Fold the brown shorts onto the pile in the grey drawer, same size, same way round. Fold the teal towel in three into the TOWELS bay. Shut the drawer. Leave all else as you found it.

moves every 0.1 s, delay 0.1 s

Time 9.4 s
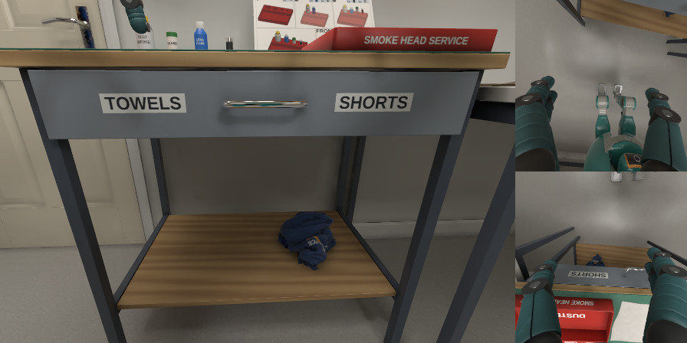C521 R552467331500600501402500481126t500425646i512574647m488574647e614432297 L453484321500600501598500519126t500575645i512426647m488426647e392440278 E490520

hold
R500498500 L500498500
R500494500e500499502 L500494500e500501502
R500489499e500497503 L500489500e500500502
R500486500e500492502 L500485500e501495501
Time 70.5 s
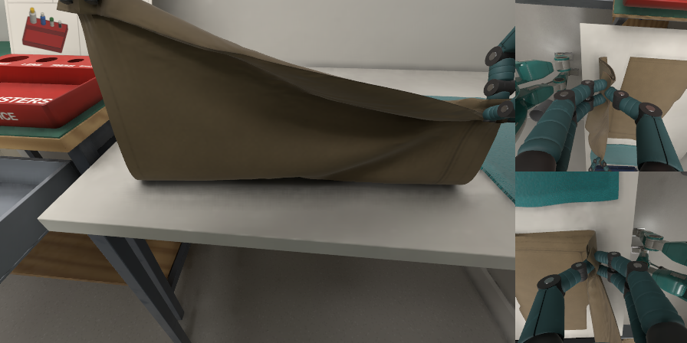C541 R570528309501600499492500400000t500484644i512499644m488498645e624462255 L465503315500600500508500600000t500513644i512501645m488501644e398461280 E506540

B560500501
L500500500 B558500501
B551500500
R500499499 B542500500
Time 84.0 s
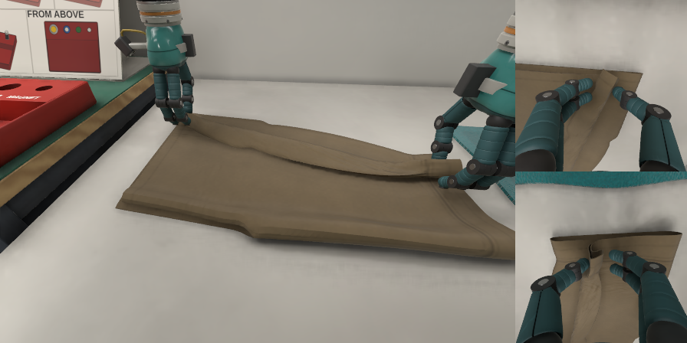C541 R570552313500600500491500400037t500471645i512524646m488526646e621475261 L468552355500600500508500600037t500529645i512475646m488474646e427483293 E506540

hold
hold
R499501503503500500500 L501500502503500500500
R497501506507500499500 L503501504506500500500
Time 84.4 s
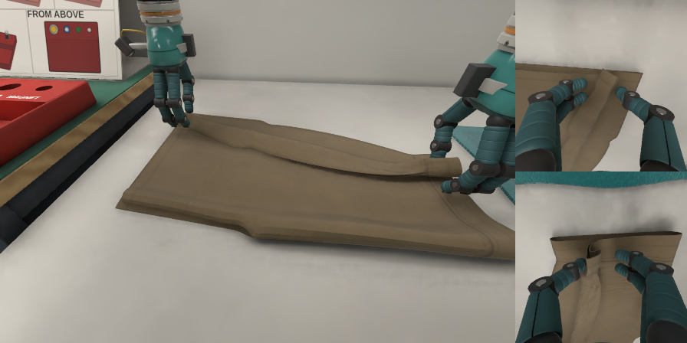C541 R570552313500600502491502400040t500471645i512528646m488528647e621475261 L468552356500600502508498600040t500529645i512472646m488472646e426483292 E506540

R496501508511500499500 L504502505510500499500
R494502510513500499500 L505502506513500498500e485499496
R494501512510500499500 L504501508510500499500e491498498
R495500514506500499500 L504500510505500499500
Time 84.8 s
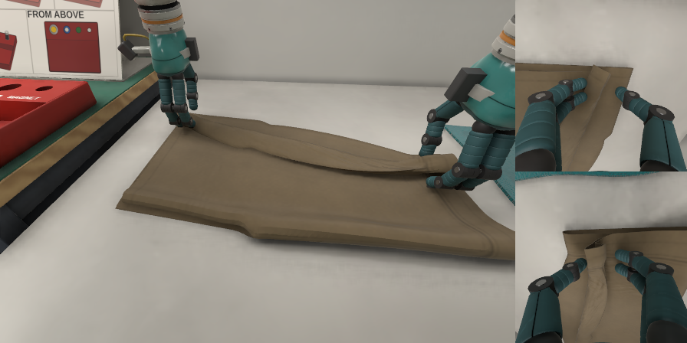C541 R568552318502598518492518402040t500471645i512528646m488528647e621476260 L470552359501598518508482598040t500529645i512472646m488472646e422483291 E506540

R496501514503500500500 L504501511503500499500
R496499514503500500500 L504498512504500500500
R496499514503500499500 L503499511503500500500
R496499514503500499500 L503499510503500500500
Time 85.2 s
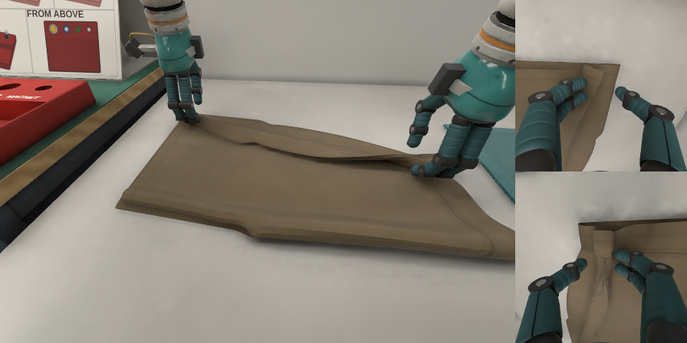C541 R566552324502598522492522403040t500471645i512528646m488528647e619477262 L471552363501598522508478597040t500529645i512472646m488472646e424483292 E506540

R496499514503500500500 L503499511503500500500
R496499514503500500500 L504500511503500499500
R496499514504500500500 L504500511503500499500
R496499514504500500500 L503499511504500500500
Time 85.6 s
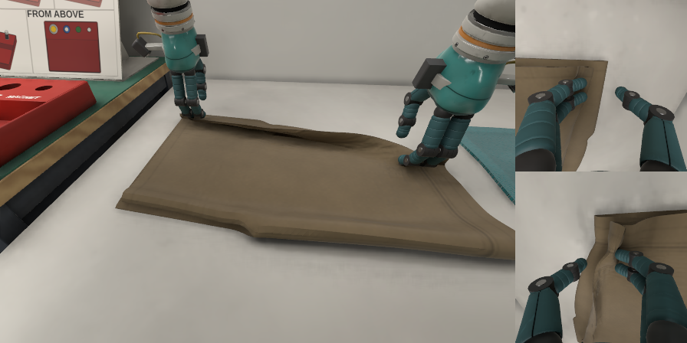C541 R564552331502596527492527404040t500471645i512528646m488528647e616478265 L473552369502596526508473596040t500529645i512472646m488472646e428484293 E506540

R496499514503500500500 L503499511504500500500
R496500513503500500500e493498506 L503500510503500500500
R496500514503500499500 L504500510503500500500
R496499514503500499500 L503499511503500500500
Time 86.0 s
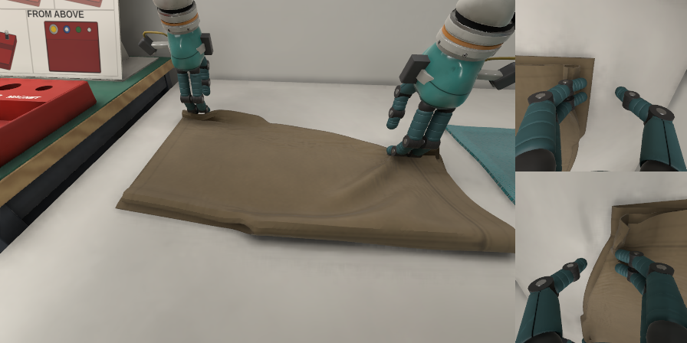C541 R562552337503595531492532405040t500471645i512528646m488528647e613478268 L474552373502595531508469595040t500529645i512472646m488472646e431484293 E506540

R497500511503500500500 L503500509502500499500
R498499508 L502500506502500499500
L501500503
hold
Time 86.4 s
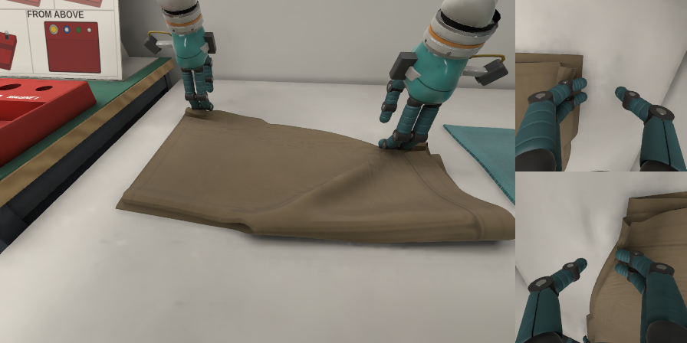C541 R561551340503594534492534406040t500471645i512528646m488528647e611479269 L475552376503594534508466594040t500529645i512472646m488472646e434484294 E506540

hold
hold
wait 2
R500494500 L500493500
R501486500 L500485500
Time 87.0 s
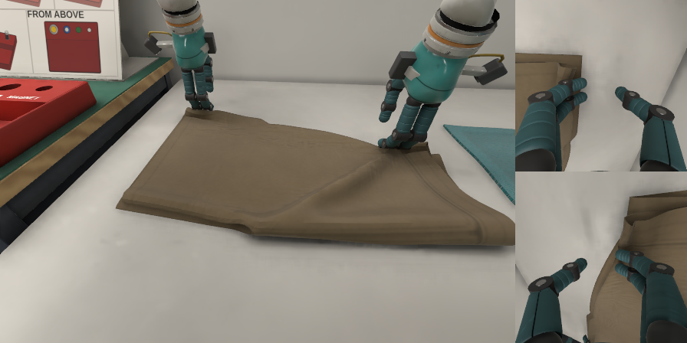C541 R561551340503594534492534406040t500471645i512528646m488528647e611478269 L475551376503594534508466594040t500529645i512472646m488472646e433484294 E506540

R501478500 L500477500
R502474498 L500473497500500501500
R505475493498499500500 L502474489498500501500
R508480487495499500500 L503477481495500501500
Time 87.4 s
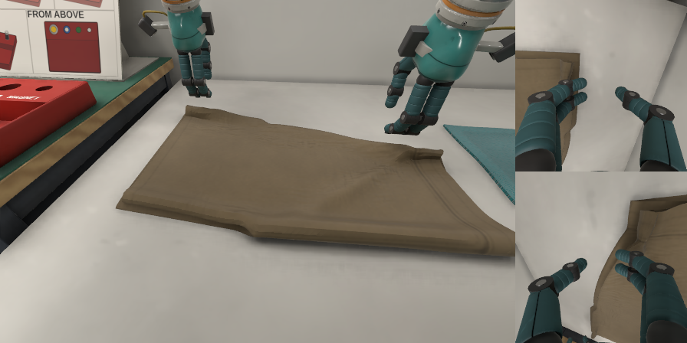C541 R562541340503594534492534406040t500471645i512528646m488528647e614473268 L475541375503594534508466594040t500529645i512472646m488472646e430478294 E506540

R510483485494500500500 L503480477494500501500
R510482485494500501500 L502480476494500500500
R510482485494500501500 L502480476493500500500
R510483484493500500500 L503480476493500501500e493486500
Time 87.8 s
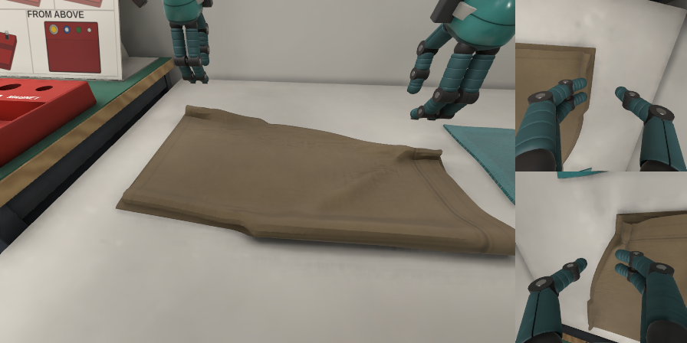C541 R566533333502597526492526404040t500471645i512528646m488528647e618468264 L477532365502597526508474596040t500529645i512472646m488472646e425474294 E506540

R510483485493500500500 L503479477494500501500
R509483486494500501500 L503480478494500501500
R507486488495500501500 L502484482495500500500
R505490491496500500500 L502489487496500500500
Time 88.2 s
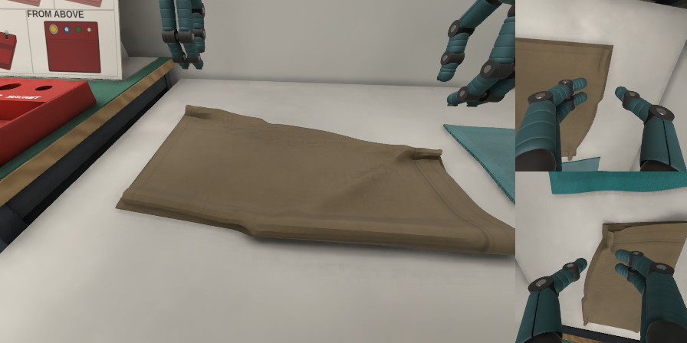C541 R570526326501599517492517402040t500471645i512528646m488528647e621463261 L478523355501599517508483598040t500529645i512472646m488472646e422469293 E506540

R503495496 L501495493
hold
hold
hold
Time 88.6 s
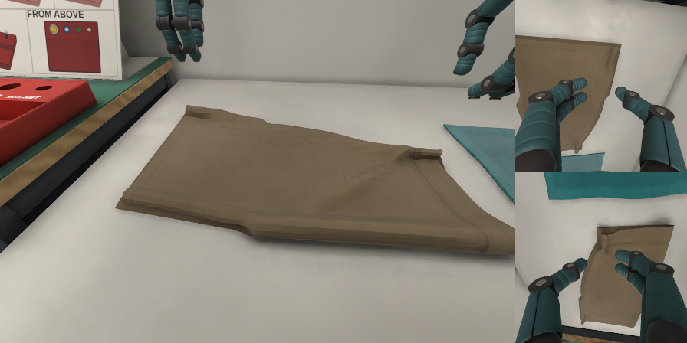C541 R571524324501599514492514401040t500471645i512528646m488528647e621462261 L478521352501599515508485599040t500529645i512472646m488472646e422468293 E506540

hold
B500497500
B499492500
B498486500
B498481500
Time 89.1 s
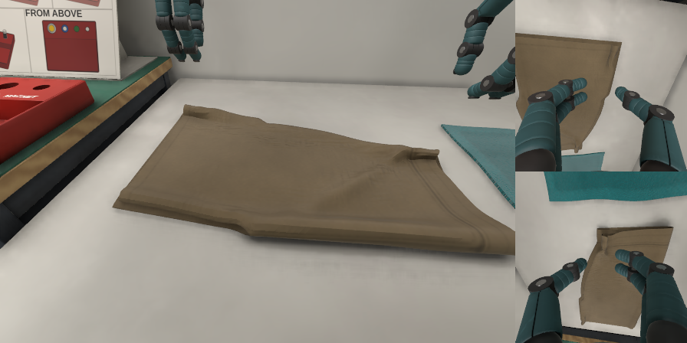C541 R571524324501599514492514401040t500471645i512528646m488528647e622462261 L478522352501599514508486599040t500529645i512472646m488472646e422468293 E506540

B498476501
B497472501
B497469501
B497467500
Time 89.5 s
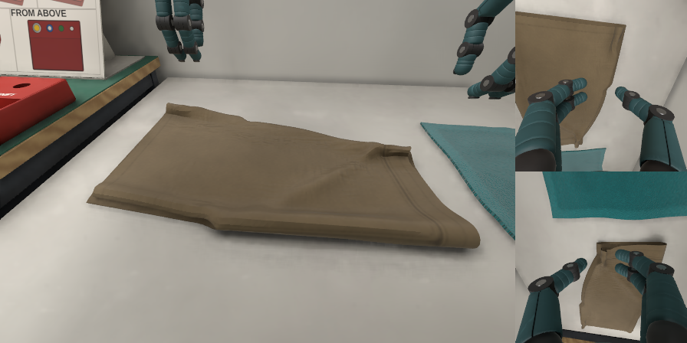C541 R571524324501599514492514401040t500471645i512528646m488528647e620462261 L478522352501599514508486599040t500529645i512472646m488472646e420468294 E506540

B496465501
B496464501
B496464501
B497466500
